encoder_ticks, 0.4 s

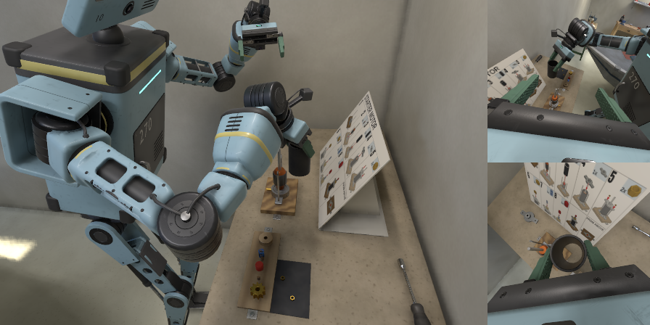R joints 83 32 -61 110 -117 82 25, 513 -66 262, 39 38 -84, 70 -72 1, 58. L joints 62 43 -8 114 -67 86 -26, 415 189 439, 8 -92 -39, -100 -9 0, 110. Torso joints 486. Base. Camera 455 -745 695, -11 81 -57, 99 8 -9
2990,2416,1353,3304,715,2976,2330,58,2748,2537,1957,3342,1288,3032,1754,110,486,0,0,2048

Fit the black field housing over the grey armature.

3035,2300,1337,3303,756,3004,2304,48,2747,2537,1957,3342,1288,3032,1754,110,487,0,0,2048
